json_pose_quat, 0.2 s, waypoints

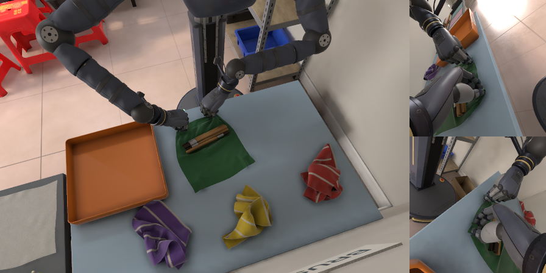R 352 -254 16, 10 3 -99, -22 97 1, 3, tips 18 40 124, 23 67 124, 8 49 127, -10 43 56, -22 42 51. L 322 -114 16, 9 2 -100, -24 97 0, 0, tips 21 -47 124, 23 -61 124, 7 -49 127, -10 -43 56, -22 -42 51. Base. Camera 829 -262 847, -44 10 -89, 28 96 -3
{"right": {"position": [0.352, -0.254, 0.016], "rotation": [0.050, -0.111, 0.992, 0.009], "gripper": 0.003, "thumb": [0.018, 0.040, 0.124], "index": [0.023, 0.067, 0.124], "middle": [0.008, 0.049, 0.127], "ring": [-0.010, 0.043, 0.056], "little": [-0.022, 0.042, 0.051]}, "left": {"position": [0.322, -0.114, 0.016], "rotation": [0.046, -0.119, 0.992, 0.005], "gripper": 0.000, "thumb": [0.021, -0.047, 0.124], "index": [0.023, -0.061, 0.124], "middle": [0.007, -0.049, 0.127], "ring": [-0.010, -0.043, 0.056], "little": [-0.022, -0.042, 0.051]}, "base": [0.000, 0.000, 0.000]}

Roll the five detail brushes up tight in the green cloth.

{"right": {"position": [0.355, -0.254, 0.021], "rotation": [0.036, -0.112, 0.993, 0.007], "gripper": 0.000, "thumb": [0.017, 0.052, 0.120], "index": [0.023, 0.066, 0.124], "middle": [0.006, 0.040, 0.122], "ring": [-0.010, 0.043, 0.055], "little": [-0.021, 0.041, 0.051]}, "left": {"position": [0.324, -0.113, 0.021], "rotation": [0.038, -0.118, 0.992, 0.007], "thumb": [0.016, -0.061, 0.119], "index": [0.022, -0.057, 0.123], "middle": [0.005, -0.039, 0.121], "ring": [-0.011, -0.044, 0.055]}}
